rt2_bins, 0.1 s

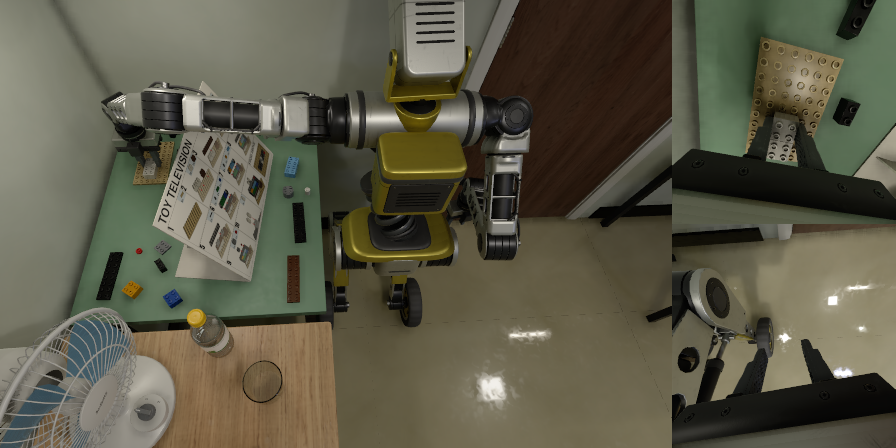R 90 -281 521, 0 0 -100, 18 -98 0, 48. L 172 695 785, 1 0 -100, 2 -100 0, 30. Base. Camera -581 232 1677, 51 -6 -86, -6 -100 4

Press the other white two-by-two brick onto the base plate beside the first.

0 128 128 128 128 128 128 145 128 128 128 128 128 128 148 128 128 128
